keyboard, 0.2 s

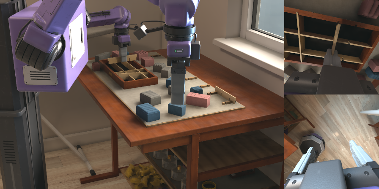R 79 361 919, 0 100 0, -8 0 -100, 94. L -95 609 1969, 3 100 1, -39 0 92, 3. Base. Camera 679, 0 37 93, 100 1 0

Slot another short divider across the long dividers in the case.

L> f4 l1 x3
